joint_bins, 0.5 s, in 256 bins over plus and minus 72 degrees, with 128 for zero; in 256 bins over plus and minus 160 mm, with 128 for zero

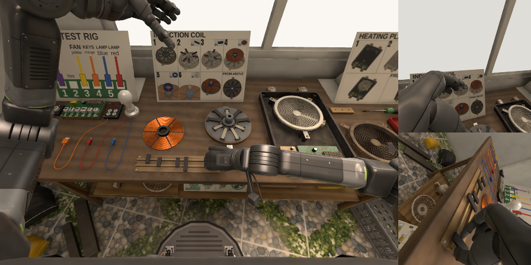R joints 51 48 -84 127 32 -46 -11, 356 -57 26, 48 -1 -88, 1 100 0, 9, tips 15 30 124, 15 64 126, 7 44 74, -10 40 66, -21 39 60. L joints 68 29 -26 113 61 -86 71, 492 59 422, 9 -73 -68, -99 1 -14, 96, tips 15 12 123, 21 -106 124, 4 -106 125, -13 -107 122, -28 -104 102. Torso joints 304. Base. Head 0 52. Camera 83 0 586, 59 0 -81, 0 -100 0

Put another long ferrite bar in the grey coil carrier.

127 128 128 128 127 128 128 0 129 134 127 129 121 126 129 128 126 128 128 126 128 129 127 128 128 128 128 128 128 128 255 128 128 128 128 128 128 128 128 128 128 128 128 128 128 128 128 128 128 128 128 128
